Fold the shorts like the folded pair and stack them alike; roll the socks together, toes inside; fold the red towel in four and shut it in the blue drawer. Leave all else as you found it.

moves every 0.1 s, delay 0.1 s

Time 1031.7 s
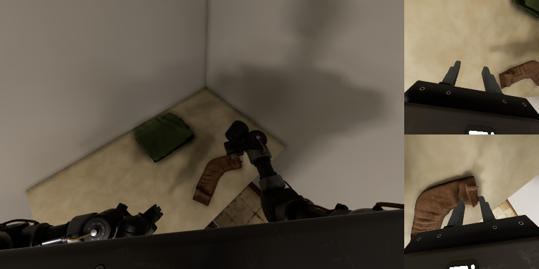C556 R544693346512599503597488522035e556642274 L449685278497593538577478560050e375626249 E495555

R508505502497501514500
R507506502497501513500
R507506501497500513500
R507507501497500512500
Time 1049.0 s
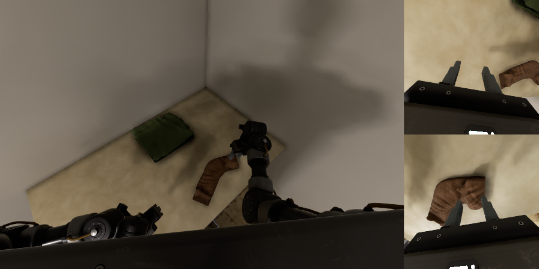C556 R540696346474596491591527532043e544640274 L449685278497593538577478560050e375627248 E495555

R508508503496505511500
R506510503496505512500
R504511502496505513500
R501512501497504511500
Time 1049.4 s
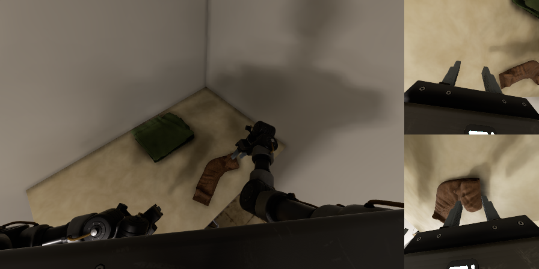C556 R543699347458590489587543524046e543637280 L449685278497593538577478560050e375627248 E495555

R499512500498503508500
R498512499499502504500
R497511499
hold
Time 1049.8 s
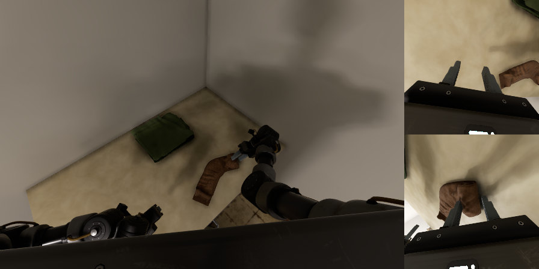C556 R543705347447584488582555519046e545635285 L449685278497593538577478560050e375627248 E495555

R499502500
hold
hold
R499502499500500500492
R498502499500500500484
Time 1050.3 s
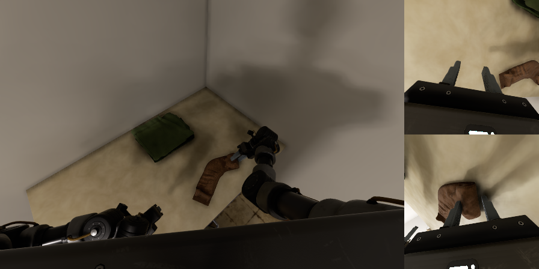C556 R543706347447584488582554519046e545635285 L449685278497593538577478560050e375627248 E495555

R497503499
R498502500500500501488
R498502500
R498502500500500500491
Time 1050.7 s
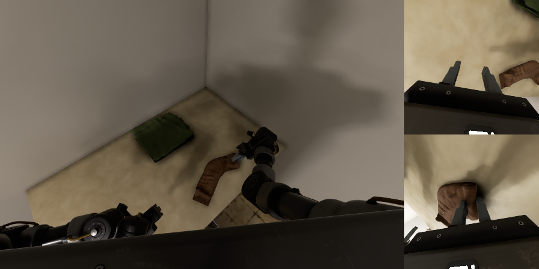C556 R542707347447584488582555519023e545635285 L449685278497593538577478560050e375627248 E495555

R498502500
R499502499
R499501499
hold
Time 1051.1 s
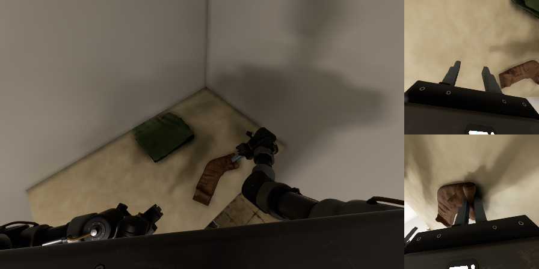C556 R541708347447584488582555519014e545635285 L449685278497593538577478560050e375627248 E495555

hold
R500500500500500500493
R500500500500500500493
R500500500500500500493
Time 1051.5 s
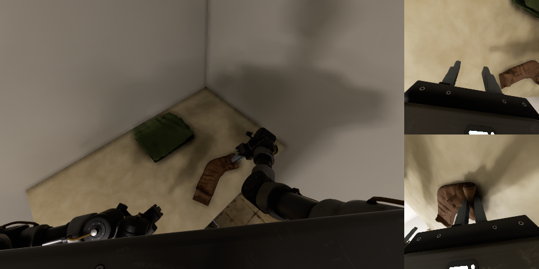C556 R541708346447584488582555519010e545635285 L449685278497593538577478560050e375627248 E495555

hold
hold
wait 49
Re506501501
hold
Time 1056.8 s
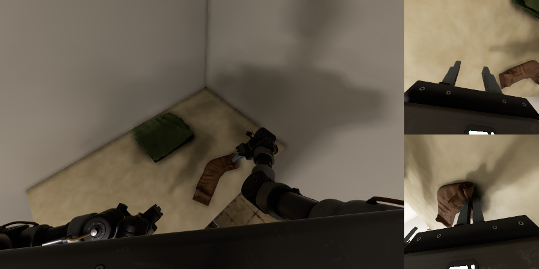C556 R541708346447584488582555519007e545635285 L449685278497593538577478560050e375627248 E495555

Re509500502
R500500500500500499500
R500497500501500495500
R498494500502500492500
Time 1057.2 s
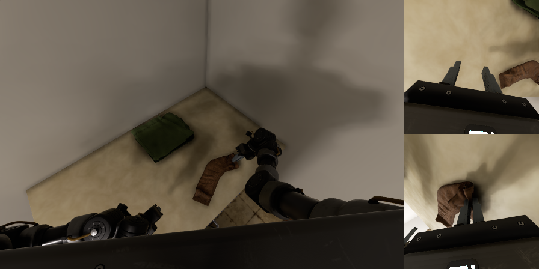C556 R541708346448585488583553519007e547636284 L449686278497593538577478560050e375627248 E495555

R497492499503500489500
R497492499503500488500
R497491499503500487500
R497491499503500487500
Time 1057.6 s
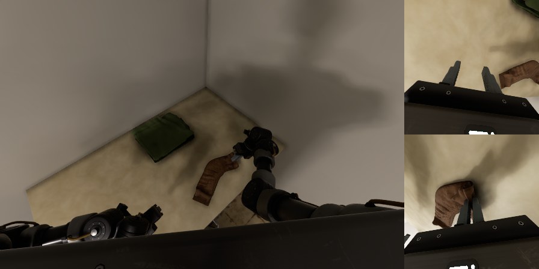C556 R540705346460591491589541520007e545638279 L449686278497593538577478560050e375627248 E495555

R496492499503500486500
R495492499503500486500
R495493499504500485500
R494493499504500484500
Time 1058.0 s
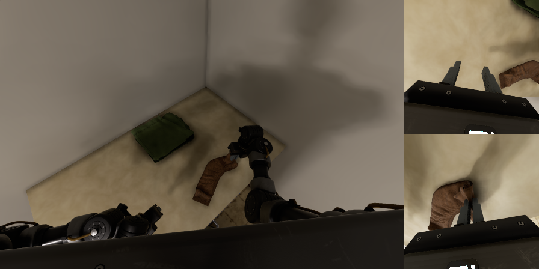C556 R538701346479598495595521521007e547641272 L449686278497593538577478560050e375627248 E495555

R493494498504499483500
R491494498505497483500
R490495498505496483500
R489495498505497483500
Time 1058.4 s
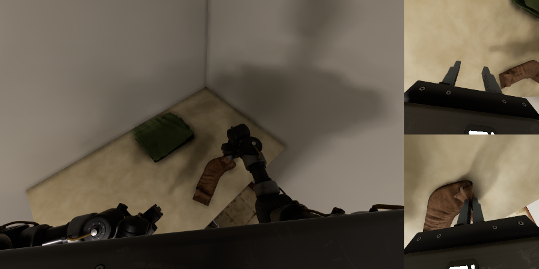C556 R535698345506600502597493524007e558642272 L449686278497593538577478560050e375627248 E495555

R488495498505497482500
R488496497505497482500
R488496497505496482500
R489497496505496483500
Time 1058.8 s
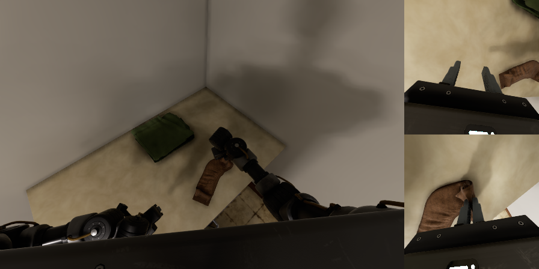C556 R531697344529595509592470527007e562640278 L449686278497593538577478560050e375627248 E495555

R489498496505496484500
R490500496506496485500
R490502496506496486500
R491503497505496486500
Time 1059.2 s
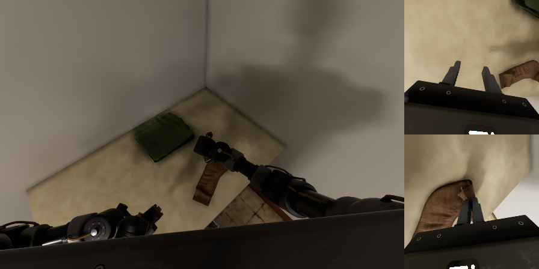C556 R526696343550585519580447528007e560635287 L449686278497593538577478560050e375627248 E495555

R491504497505496487500
R491504496505497488500
R492505496504497488500
R491505496504497489500
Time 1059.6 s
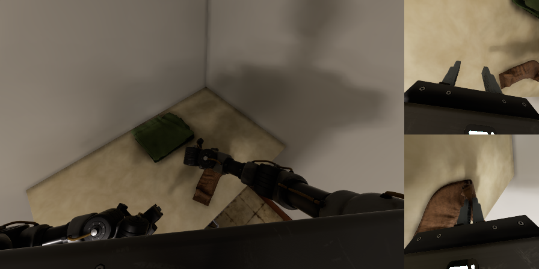C556 R523698341564572528567431527007e552632291 L449686278497593538577478560050e375627248 E495555

R492506496504497489500
R493505496504497490500
R495503498503498494500
hold
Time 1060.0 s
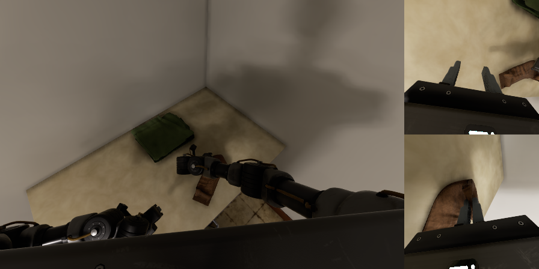C556 R520700340573559534553419525007e540629292 L449686278497593538577478560050e375627248 E495555

hold
hold
R501506498501500498500
R502510497502500495513
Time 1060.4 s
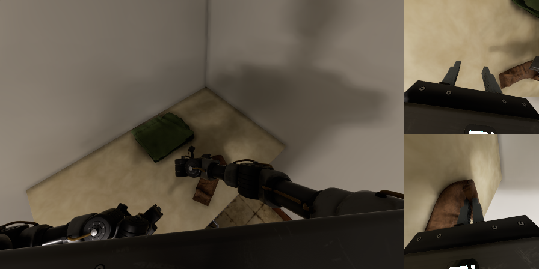C556 R519700340574557536552418525007e538629292 L449686278497593538577478560050e375627248 E495555

R502505498
R502497501501500498528
R503493502500500500500
R500493500499500501511
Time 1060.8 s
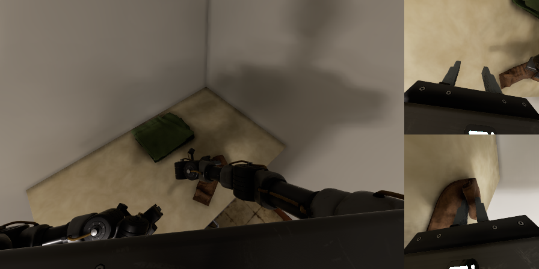C556 R520702340577553537548415523033e536628291 L449686278497593538577478560050e376627248 E495555

R490493495499500503500
R480494490499500504500
R478494489498500505500
R483494491497499507504
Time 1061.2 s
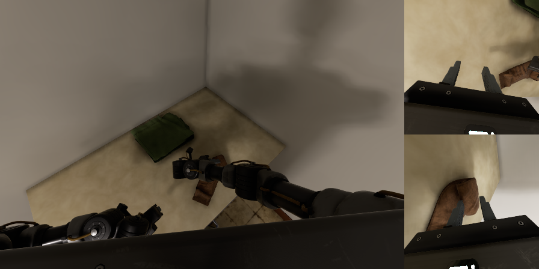C556 R514699337574557536552418524036e536629290 L449686278497593538577478560050e375627248 E495555

R492492495497498512500
R500490499496497517500
R506486501496496519500
R509485501496495519503
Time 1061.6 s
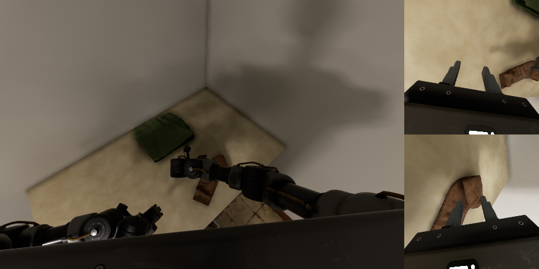C556 R512696335563569535563428529040e546632290 L449686278497593538577478560050e375627248 E495555

R510486502497496519500
R509488503497496518500
R509493504496497517500
R509498504495498517503
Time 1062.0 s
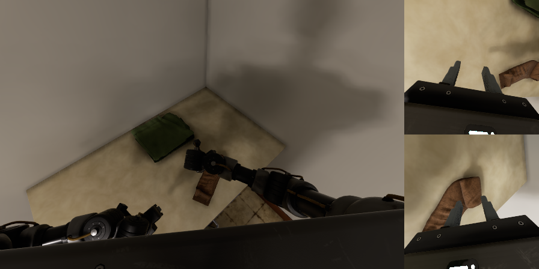C556 R515690336540585534578449537043e563637285 L449686278497593538577478560050e375627248 E495555

R510501505495499515500
R510502506495499514500
R510503507494499513500
R510505507494500512504
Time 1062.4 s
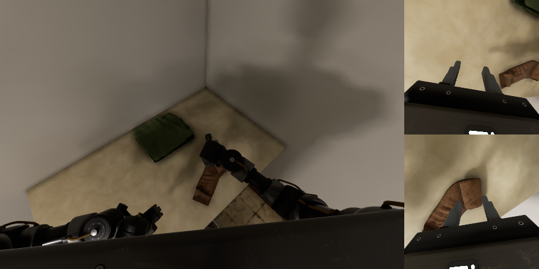C556 R519690338518594528586471541046e568642273 L449686278497593538577478560050e375627248 E495555

R511506508495500511500
R511506507495500510500
R507504504497500506500
hold
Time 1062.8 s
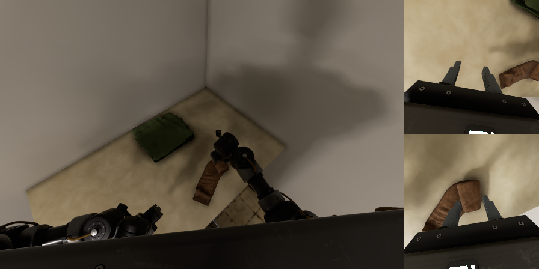C556 R524692341500598519590491544050e559645262 L449686278497593538577478560050e375627248 E495555

hold
hold
R501500501500501500500 L500500501
R502500501 L501500502 B499500502
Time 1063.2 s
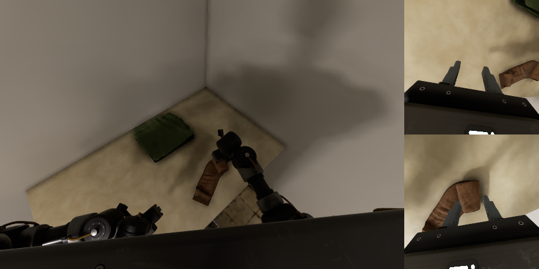C556 R524692341500598519590491544050e559645263 L449686278497593538577478560050e375627248 E495555

R502500501 L501500502500501500500 B498500504
R502499501 L501500503 B498500506
R503499502500501500500 L501500504 B497500508
R504500504 L502500506500501500500 B496500511
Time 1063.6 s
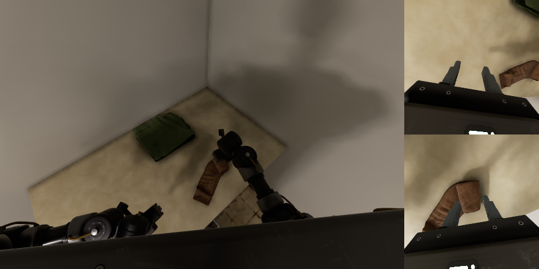C556 R524692342500598519590492543050e559645263 L449686279497593538578478559050e375627247 E495555

R506500504500502500500 L503499508500502500500 B495500513
R508500504 L504499509500502500500 B495500514
R511500503500502500500 L505500510500502500500 B494500515
R512500504500503500500 L506500512500503500500 B493500516
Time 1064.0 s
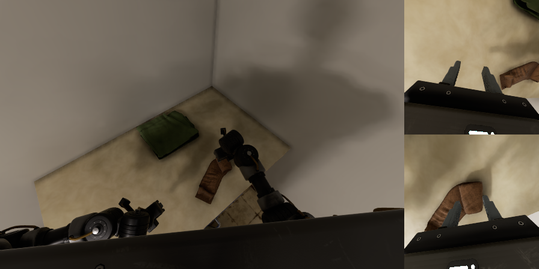C556 R527692343500598519591492541050e560645263 L450686282498593537579478558050e376628245 E495555

R513500504500504500500 L507499513500503500500 B492500518
R514499504500504500500 L508499514501503500500 B492500520
R515499504500503500500 L508499514501504500500 B492500521
R517500504500504500500 L508499516500504500500 B492500521
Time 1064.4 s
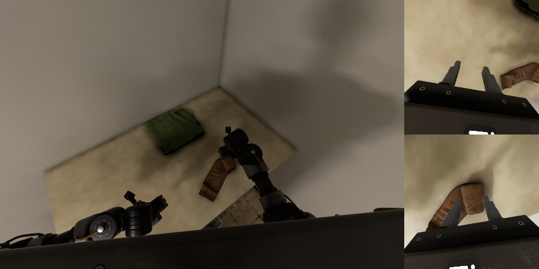C556 R532692345501598519593492536050e560645264 L453686287500593537581478554050e381632240 E495555

R518500504500504500500 L510500516500504500500 B491500522
R519500503501505499500 L511499516501504500500 B491500523
R520500503501505499500 L511499518501505500500 B490500524
R520500503500505500500 L511500517500505500500 B490500525
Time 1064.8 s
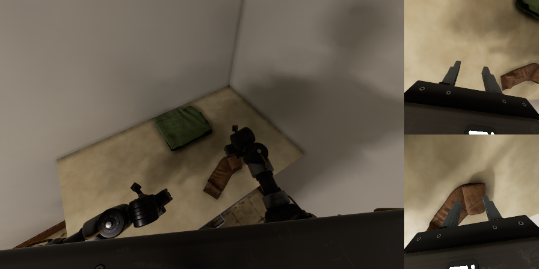C556 R540692347502598519595492531050e562645263 L457686294502593538584478549050e388637235 E495555

R521500503500504500500 L512500517500505500500 B490500524
R521500502500505500500 L512499517500505500500 B490500524
R522500501500505500500 L513499517500505500500 B490500524
R522500501500505500500 L514499516501505500500 B491500524
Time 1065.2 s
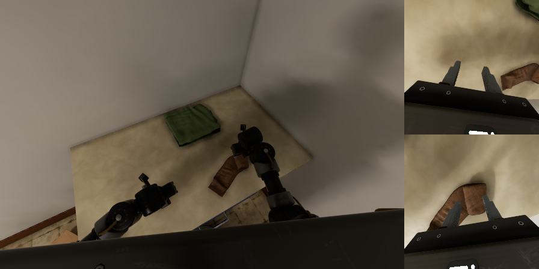C556 R548692348504598519597491524050e565645263 L462686301505593537588478543050e401643231 E495555

R522500500500505500500 L514499515501504500500 B491500523
R521500500500505500500 L513500516500505500500 B491500522
R520500499500505500500 L513500515500505500500 B491500522
R520500499500504499500 L514500512500505500500 B492500521
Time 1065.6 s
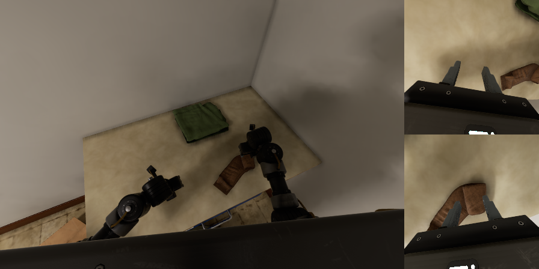C556 R557692348505598519598492517050e566646261 L468686307508593537591478536050e410645232 E495555

R520500499500504499500 L514499512500504500500 B492500520
R519500498500504500500 L514500512500504500500 B493500518
R518500497500505500500 L512500511500504500500 B493500516
R516500497500504500500 L512500510500504500500 B494500515
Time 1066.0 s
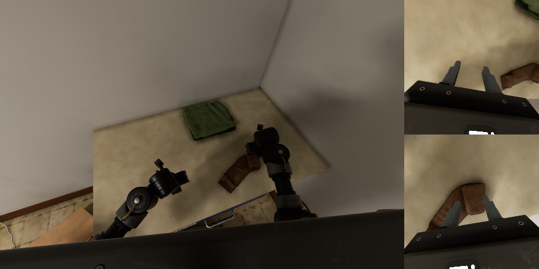C556 R566692347506598519599491511050e568646260 L474686312510593536593478531050e417647236 E495555

R515500497500504500500 L512499508500503500500 B495500514
R514500497500503500500 L510499507500503500500 B495500512
R513500497500503500500 L509500506500503500500 B496500509
R511499497500502500500 L508500505500503500500 B497500507
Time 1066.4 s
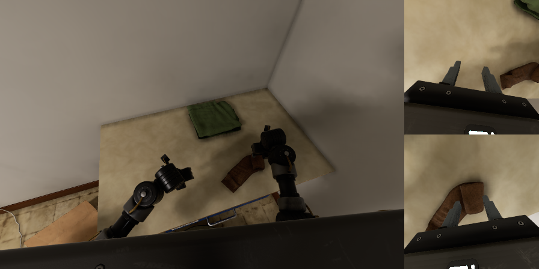C556 R572692346507598518599492506050e568646259 L478686316512593535594478526050e422647239 E495555

R509500497500502500500 L507500504 B498500506
R507500498 L506500503500501500500
R506500497500502500500 L505500502500501500500 B499500502
R505500497 L504500501500501500500
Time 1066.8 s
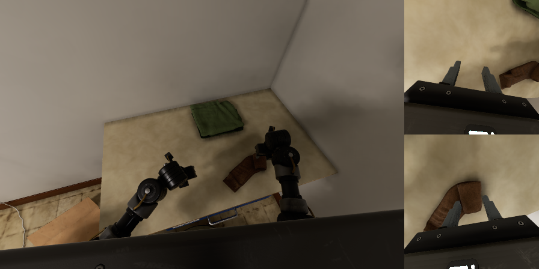C556 R576692345508598518600492503050e569646258 L481686318512593535595479523050e425647241 E495555

R504500497 L503500500
L501500499500501500500
L500500500
R501500500
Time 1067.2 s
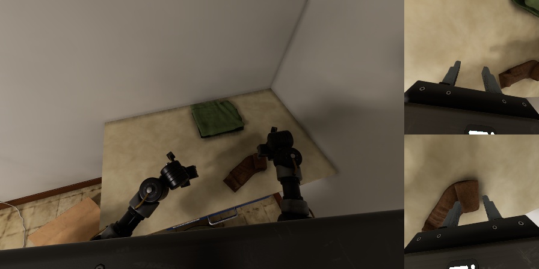C556 R577692344508598518600492502050e569646257 L482686318513593535595479521050e425647241 E495555

L501500500
hold
hold
R499500500 L499500500
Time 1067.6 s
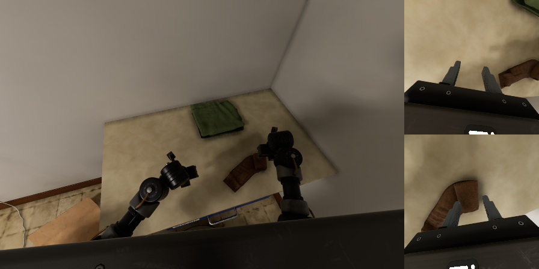C556 R578692344508598518600492502050e569646257 L483686318513593535595479521050e426647241 E495555

hold
R500500500 L500500500
hold
hold
R505500501499500505500
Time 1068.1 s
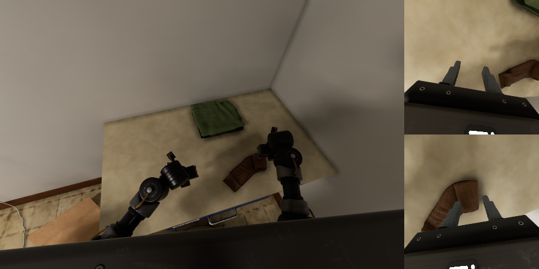C556 R578692344508598518600492502050e569646257 L483686318513593535595479521050e426647241 E495555

R508500501498501509500
R508502501497501512500 L500500500
R508503501497501513500
R507504501496501514500
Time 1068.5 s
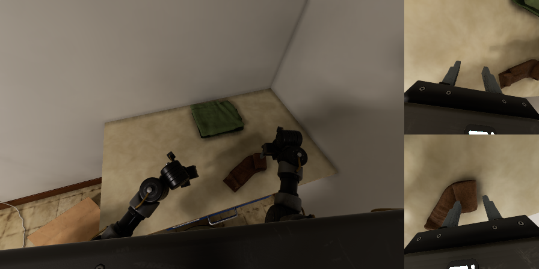C556 R581693344495599515600505501050e561646262 L483686318513593535595479521050e426647241 E495555

R507505501496501515500
R506506501496501516500
R503508501495502517500
R501508501495502517500
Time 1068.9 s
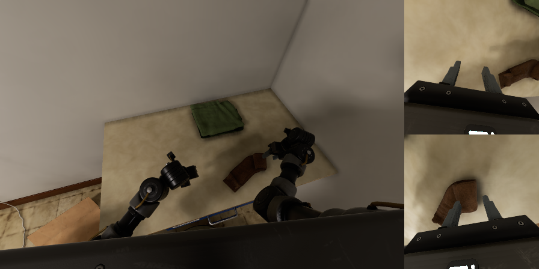C556 R583695344472596510596528498050e554641274 L483686318513593535595479521050e425647241 E495555

R500509500496501517500
R499509500496501516500
R498509500496501514500
R498510500498501508500
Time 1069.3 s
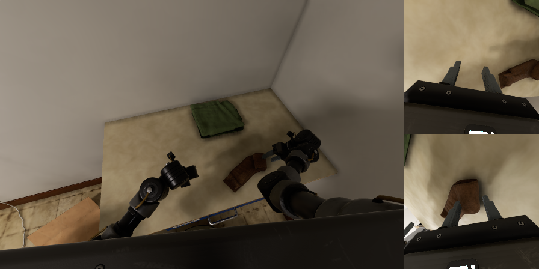C556 R583699345450586505586550494050e558636285 L483686318513593535595479521050e426647241 E495555

R497513500
R495514500500500500500
R495513499
R497509500
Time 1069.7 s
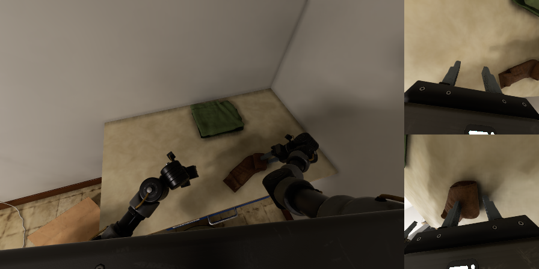C556 R581705345446584504584555493050e562635287 L483686318513593535595479521050e426647241 E495555

R499504500
hold
hold
R499502501500500500492
R498503501500500500483
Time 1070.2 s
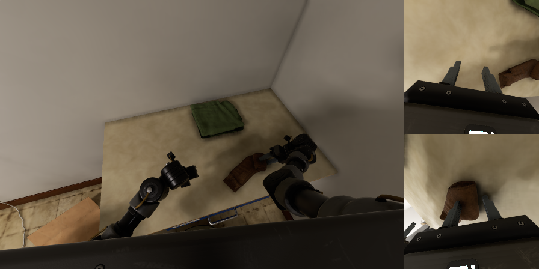C556 R581706345446584504584554493050e563635287 L483686318513593535595479521050e426647242 E495555

R497504501
R496505500500500501478
R498502500
R498501500500500500492
